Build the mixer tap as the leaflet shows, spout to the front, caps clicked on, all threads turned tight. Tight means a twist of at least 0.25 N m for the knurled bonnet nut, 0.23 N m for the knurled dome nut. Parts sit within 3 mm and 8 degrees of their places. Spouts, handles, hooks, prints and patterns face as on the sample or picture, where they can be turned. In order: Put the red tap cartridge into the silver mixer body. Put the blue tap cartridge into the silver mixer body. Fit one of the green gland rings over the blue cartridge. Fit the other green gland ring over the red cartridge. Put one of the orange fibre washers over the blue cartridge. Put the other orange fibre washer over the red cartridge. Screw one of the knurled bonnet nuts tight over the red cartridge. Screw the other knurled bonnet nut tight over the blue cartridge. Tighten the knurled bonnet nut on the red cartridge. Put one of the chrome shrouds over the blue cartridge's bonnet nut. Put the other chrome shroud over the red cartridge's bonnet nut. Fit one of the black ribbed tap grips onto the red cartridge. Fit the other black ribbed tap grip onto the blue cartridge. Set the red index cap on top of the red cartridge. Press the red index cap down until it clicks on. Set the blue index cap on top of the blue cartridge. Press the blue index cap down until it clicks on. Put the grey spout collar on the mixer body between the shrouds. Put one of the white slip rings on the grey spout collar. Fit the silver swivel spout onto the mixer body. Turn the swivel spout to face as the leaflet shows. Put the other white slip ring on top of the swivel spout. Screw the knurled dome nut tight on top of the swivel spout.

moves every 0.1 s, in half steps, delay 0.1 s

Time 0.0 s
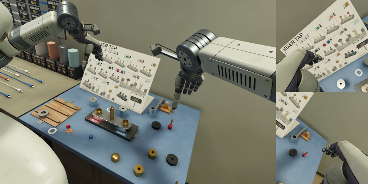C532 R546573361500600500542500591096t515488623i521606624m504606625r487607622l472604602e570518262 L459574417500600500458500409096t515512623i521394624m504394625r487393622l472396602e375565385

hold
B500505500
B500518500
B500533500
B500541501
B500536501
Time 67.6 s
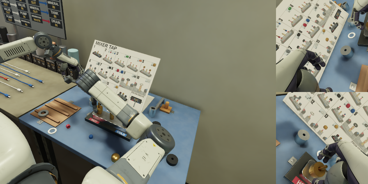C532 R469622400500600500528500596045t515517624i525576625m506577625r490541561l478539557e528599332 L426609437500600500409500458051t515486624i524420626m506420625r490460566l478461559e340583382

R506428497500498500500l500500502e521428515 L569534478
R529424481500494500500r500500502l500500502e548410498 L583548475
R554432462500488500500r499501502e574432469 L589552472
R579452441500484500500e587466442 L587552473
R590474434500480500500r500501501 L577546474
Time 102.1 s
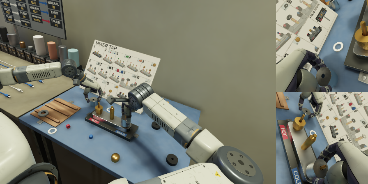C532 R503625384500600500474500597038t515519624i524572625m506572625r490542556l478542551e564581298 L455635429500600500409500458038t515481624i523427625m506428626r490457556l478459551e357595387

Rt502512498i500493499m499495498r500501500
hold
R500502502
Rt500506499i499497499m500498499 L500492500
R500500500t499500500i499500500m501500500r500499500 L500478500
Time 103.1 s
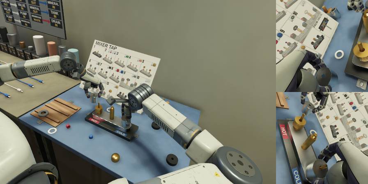C532 R503623385500600500474500597051t515513624i524579625m506579625r490541557l478541552e564581298 L458621423500600500409500458038t515481624i523427625m506428626r490457556l478459551e358590389

R500438500m500501500r500499504l501498506 L536410425
R516436487 L539412422
R545452468r500500502l500500503 L538418424
R574482448t500498500i500501500m500502500r500500502l500500502e532486417 L533434433
R591504437r500500502e531492401 L525454447
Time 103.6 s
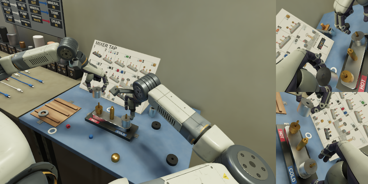C532 R510612380500600500474500597052t515514624i524580625m506580625r490540563l478540558e567576291 L466601405500600500409500458038t515481624i523427625m506428626r490457556l478459551e367583393

R594518435r500500502e528498392 L517474467e517480507
R592526435r500500502e521502389
R590530435r500500502 L502498498
R590534435
R591536437 L500500500
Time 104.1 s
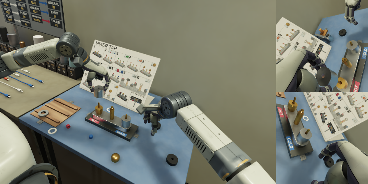C532 R533618364500600500474500597054t515512624i524581625m506581625r490540566l478539559e572576265 L468598401500600500409500458038t515481624i523427625m506428626r490457556l478459551e369580394

R591540437 Lt500490498i500506498
R585542440
R578544446
R561542457
R542540470
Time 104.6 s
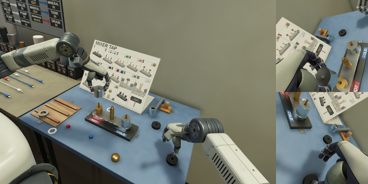C532 R552628351500600500474500597054t515512624i524581625m506582625r490540566l478539559e570575247 L468598401500600500409500458038t514481624i524427625m506428626r490457556l478459551e369580394

R522530484
R509516494
hold
Lt502490499
hold
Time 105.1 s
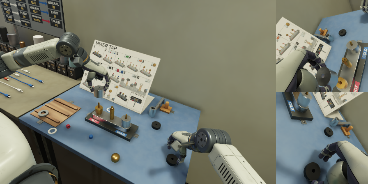C532 R555632349500600500474500597054t515512624i524581625m506582625r490540566l478539559e570575245 L468598401500600500409500458038t514481624i524427625m506428626r490457556l478459551e369580394

R500502500 L500502500
R500516500 L500518500502500502500
R498532500 L500538500505500503500
R498542500 L500560500
R498542500t500505500i500495500m500495500 L500568500
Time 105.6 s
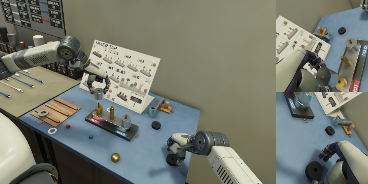C532 R555637349500600500474500597054t515512624i524581625m506582625r490540566l478539559e570576245 L468604401499600502409500458038t515481624i524427625m506428626r490457556l478459551e368583393

R500528500 L500568500
R500514500t500505500i500495500m500495500 L500556500
Rt500504500i500495500m500495500 L500542500
Rt500504500i500495500m500495500 L500532500
Rt500499500i500495500m500495500 L500528500
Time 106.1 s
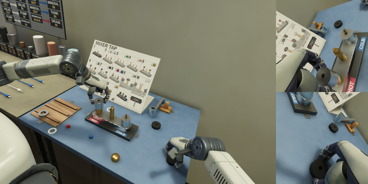C532 R555640349500600500474500597042t515517624i524574626m506574626r490540566l478539559e570577246 L468617401499600502409500458038t515481624i524427625m506428626r490457556l478459551e366589392

Rt500499500i500499500m500499500 L500530500
Rt500505499i499498499m500499499 L500536500
Rt501512499i499497499m500498499r500500497l501500498 L500538500
Rt501514498i499495499m500495498 L500528500
Rt501512498r500500497l501501497
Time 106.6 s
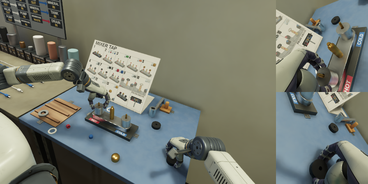C532 R555640349500600500474500597039t515519624i524573625m506573625r490540564l479539558e570577246 L468625401499600502409500458038t515481624i524427625m506428626r490457556l478459551e365593390

Ri500493499m500493498r500500497
Rl500500498
Rr500500497l500500498
Ri499494499m500494499r500500497l500500498 Lt501495500i500503500m500502500
L500498500t500500501i500501500m500501500
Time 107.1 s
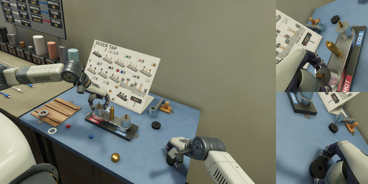C532 R555640349500600500474500597039t515518624i524573625m506572625r490540560l479540554e570577246 L468625401499600502409500458039t515481625i524427625m506428626r490457556l478459551e365593390

Rr500501497l500501498 Lt500502500i500498500m500498500
Lt500504500i500496500m500495500
L500494500t500505499i500493500m500491500r500501502l500501501
Rr500501499l500501498 L500482500t500504499m500494499r500503503l500502505
L500466500i500498500r500502506l500501504
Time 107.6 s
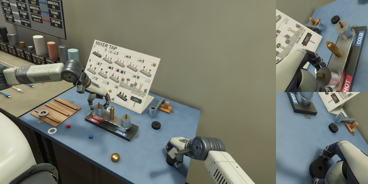C532 R555640349500600500474500597039t515518624i524573625m506572625r490541557l478541552e570577246 L468623401499600502409500458051t515487624i524421625m506420626r490458557l478460552e366593391

L500454500t501500500r500501504
Rr499502499 L500452500t500499500i499500500l501501504
L500456500r500500502l501501504e505474507
L500470500r500500502l501501504e503480506
Lr500500502
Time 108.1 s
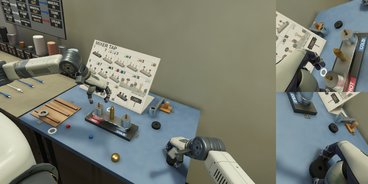C532 R555640349500600500474500597039t515518624i524573625m506572625r490543556l478542550e570577246 L468613401499600502409500458051t515486624i523420625m506420625r490460563l479461558e367587392

Lr500500502
Lr500500502
Lr500500502
hold
Lt500503501i499496501m500505499
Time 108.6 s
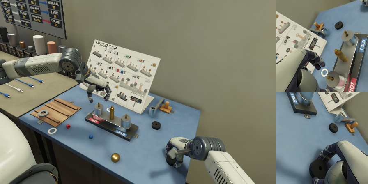C532 R555640349500600500474500597039t515518624i524573625m506572625r490543556l478542550e570577246 L468613401499600502409500458051t515486624i523420625m506420625r490460566l479461559e367587392

Lt500511502i497487502m499517489
Lt500519500i494481500m499531472
Lt501521498i494480498m500530458
Lt501515497i495487497m501516464
Lm501506478
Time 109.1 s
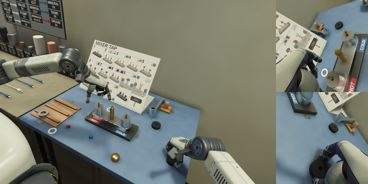C532 R555640349500600500474500597039t515518624i524573625m506572625r490543556l478542550e570577246 L468613401499600502409500458068t515509624i517396624m506455583r490460566l479461559e367587392

hold
Lm500501497
hold
Lm500500499
hold
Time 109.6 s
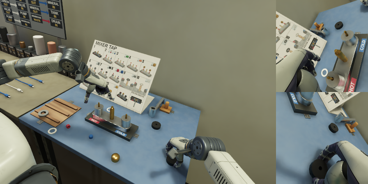C532 R555640349500600500474500597039t515518624i524573625m506572625r490543556l478542550e570577246 L468613401499600502409500458071t516512623i515395624m506456575r490460566l479461559e367587392

R500492500 L495494497502500502500t500485501i500516501
R500478502 L484486491507498503500t500482498i500517499
R491460506 L471478483514494508500t500484495i500515496
R474448515 L457478473523492514500t500487487i501514483
R454442526e506490525 L449484466530490521500t500489486i500511485
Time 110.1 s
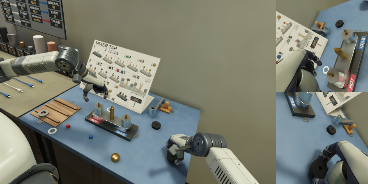C532 R553634350500600500474500597039t515518624i524573625m506572625r490543556l478542550e570576246 L463610398494599510410499455040t516491618i516417619m506456574r490460566l479461559e365584392

R434440542 L445490463532488523500t501488489i501509489
R418442551 L445498463532488523500t501488494i501509497
R406444557 L445506463532488523500i501506499
R401448560 L447514465533488525500t500497499i500505500
R397450563 L449524464533488525500i500503500e532490507
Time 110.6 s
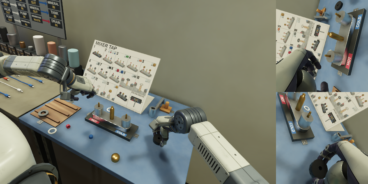C532 R534620361500600500474500597039t515518624i524573625m506572625r490543556l478542550e572576262 L449609390473590535416496446018t517476607i517430608m506456574r490460566l479461559e367580393

R397454563 L452534468533488525500t500501500e534476510
R397458563e486490616 L456544471532488523500t500498500e548468508
R397460563 L465552476532488523500t500500499i500502499e567456511
R397462563 L476558478530488523500t500497499i501505498m500500498r500500499l500499499e597422509
R399466562 L483562483530488523500t500499500i500501500m501500500r500500501l500499500e634392499
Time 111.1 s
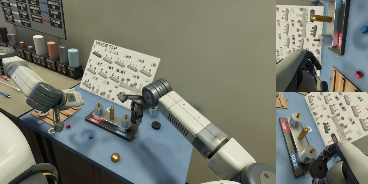C532 R509610376500600500474500597039t515518624i524573625m506572625r490543556l478542550e568574290 L439619384454571553422497437016t517476606i517433607m506457574r490460566l479461559e380571396

R397466563 L486568488530488523500t500497500i500502500m500500499r500500499l500500499e667388479
R397468563 L488570492530488523500t501499501i500498501m500500501r500500501l500500501e675418465
R395468563 L491566497525490518500e655464455
R394474565 L496552499519492513500e611496462
R397478563 L498530498509496507500e559504477
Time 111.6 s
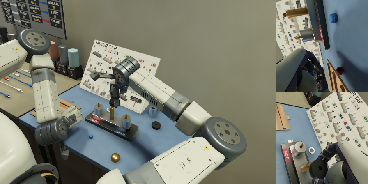C532 R484603391500600500474500597039t515518624i524573625m506572625r490543556l478542550e554569316 L436633383439548563428500430014t518474607i518433608m506457574r490460566l478461560e416555389

R408488555
R430500543
R456510526
hold
R496504503
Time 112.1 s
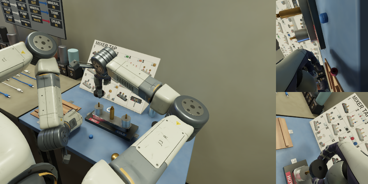C532 R469602400500600500474500597039t515518624i524573625m506572625r490543556l478542550e542569329 L436635383438547563429500430014t518474607i518433608m506457574r490460566l478461560e419555388

hold
hold
R500516500
R500534500t500520496i499490498m499491497r500500501l501499501
R500550500t502531491i498484496m499485494
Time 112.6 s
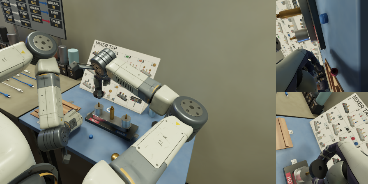C532 R469605400500600500474500597039t515519624i524572625m506572625r490543556l478542551e542570328 L436635382438547563429500430014t518474607i518433608m506457574r490460566l478461560e419555388

R500552500t502534490i498483496m499484494
R500544500t503534489i498482495m500483494
R500532500502500500500r500500499l500501500
R500526500
R500528500e502508498
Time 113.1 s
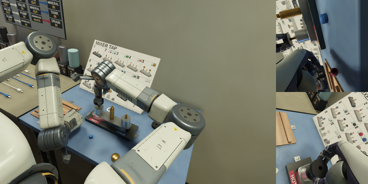C532 R469615401500600501474499597037t514520624i524572625m506571625r490543556l478542551e542576328 L436635383438547563429500430014t518474607i518433608m506457574r490460566l478461560e419555388

R500530500
R500534500
R500538500
R500538500
R500528500
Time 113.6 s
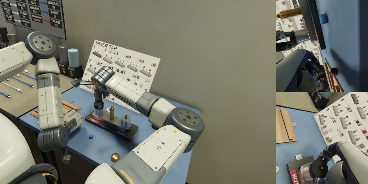C532 R469620401500600501474499597037t514520624i524572625m506571625r490543556l478542551e542578327 L436635382438547563429500430014t518474607i518433608m506457574r490460566l478461560e419555388

R502520500 L500500502
hold
hold
R500510500t502518497i499491499m500492498 L501496504495500495500
R500502500t500501500i500500501m500499500 L501490504488500490500
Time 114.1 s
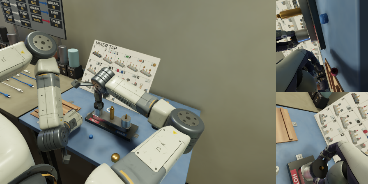C532 R469620401500600501474499597037t514520624i524572625m506571625r490543556l478542551e542578327 L436634382438548563429500430014t518474607i518433608m506457574r490460566l478461560e418555388

R500500500t500498500i500502500m500502500 L498488502480500481500
Rt500496500i500504500m500504500 L498490500475500474500
Rt500492500i500509499m500509500r500499502l500499501 L498492500471498471500
R500498500t501493500i499509500m500509500r500500504l501498505 L500496500470498469500
R500482500t501496500i499505500m500506500r500499504l500499503 L498498502471500471500e403480513
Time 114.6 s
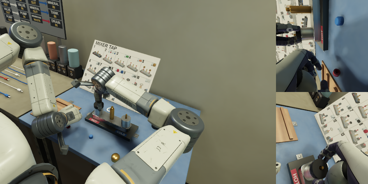C532 R469620400500600501474499597054t514512624i524581625m506580625r490542558l478541553e542578327 L436633382450571550429500429014t518474607i518433608m506457574r490460566l478461560e400549392

R504464501t501500500m500501500r500497504l501498505 L498498502471500471500
R518442499i500499500r500498504l500499504 L498498502471500471500
R538434497r500499505 L498498500470500469500e377516503
R572450495 L496500501470500469500e371534496
R605474494l501500501 L496500503468500469500
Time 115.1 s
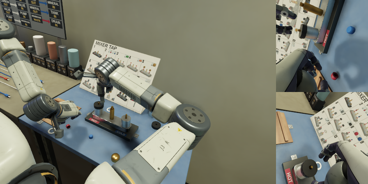C532 R475608400500600501474499597055t515512624i524582625m506581625r490540565l478539558e546572324 L437634382471591530429501429014t518474607i518433608m506457574r490460566l478461560e374550393

R625500494r500500501l501500501e558500435 L497500505471500471500
R629510494 L499500504471500471500
R627522492 L496502503471500471500
R625528492 L496504503468500469500
R623532495 L496502503470500469500
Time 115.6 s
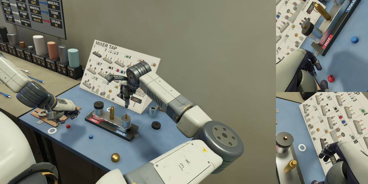C532 R505611399500600501474499597055t515512624i524581625m506581625r490540566l479539559e559575308 L437634381494600506430500429014t518474607i518433608m506457574r490460566l478461560e348556386

R621538495 L497502505470498469500e415538456
R621544493e524516451 L496504503471498471500
R615550494e519518456 L496506503471500471500
R606556494e514518463 L495506505471500471500e444528459
R592564494 L494506503471500471500
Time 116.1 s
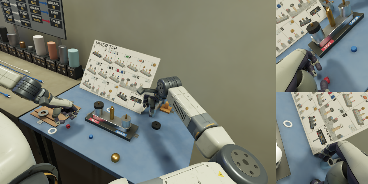C532 R533622398500600501474499597055t515512624i524581625m506581625r490540566l479539559e565580296 L437635381519596482430500429014t518474607i518433608m506457574r490460566l478461560e331563376

R566560497 L496508503473500472500
R536552500 L498508502478500477500e474520478
R514532500 L498506502485500486500e485518486
hold
hold
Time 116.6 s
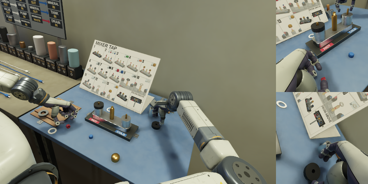C532 R543632397500600501474499597055t515512624i524581625m506581625r490540566l479539559e565584293 L437636381534588467430500429014t518474607i518433608m506457574r490460566l478461560e325568371

L500500500
R500500500498500500500
hold
hold
hold
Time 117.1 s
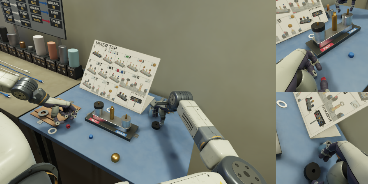C532 R543632397500600500474500597055t515512624i524581625m506581625r490540566l479539559e565584294 L437636381534588467430500429014t518474607i518433608m506457574r490460566l478461560e325568371

R500516500 L500516500
R500532500 L500532500
R500544500 L500544500500502500500
R500542502t500505500i500495500m500495500 L502540500t500495500i500505500
R500530500 L500528500
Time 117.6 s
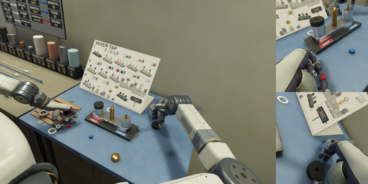C532 R543639397500600500474500597053t515512624i524580625m506580625r490540566l479539559e565587294 L437643381533588467429500429013t518473607i518434608m506457574r490460566l478461560e327570373

Rt500505500i500495500m500495500 Li500505500
Rt500504500i500495500m500495500 L500504500t500498500i501505500
Rt500504500i500495500m500495500 L500500500i501505500
Ri500495500m500495500 Lt500502499i500501499
Rt501500500i500499500m500499500 Lt500499498i500502498m500500499r500500499l501500499
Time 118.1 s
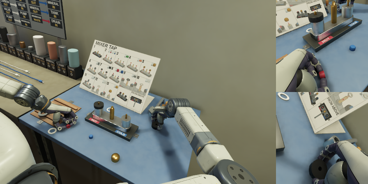C532 R543640397500600500474500597041t515517624i524574626m506573625r490540566l479539559e564587294 L437645381533588467429500429007t518470607i518440608m506457574r490460566l478461560e327571373

Rt501505499i499498499m500499499r500500499 Lt500496497i500503497m500500497r500500497l501500497
Rt501510499i499496499m500497499r500500497l500500498 Lt501495498i501504498
R500502500t501513498i499495499m500496498 Lt501495498i501506498m500500497r500500497
Rt500511499m500495499r500500497l501500497 Lm500500497r500500497l501500498
Rt500511499i500493499m500494499r500500497 Lt500495499m500500497l501500498
